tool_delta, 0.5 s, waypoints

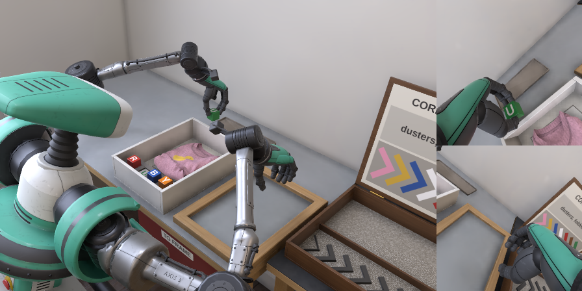R 136 706 896, 7 100 7, 69 -10 72, 34, tips 15 22 125, 21 71 125, 4 71 125, -13 71 121, -28 74 109. L -3 741 1298, -9 99 -7, -78 -11 -61, 26, tips 15 -26 124, 23 -67 125, 6 -67 125, -10 -42 56, -22 -42 51. Base. Camera 873, 1 56 83, 100 -2 0

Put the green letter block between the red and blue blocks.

R500500501500500500499t500500500i500500500m500500501r500500500l500500500 L513578509499500495485t500488498i499507498m500507498r500500500l500500500 B500500500
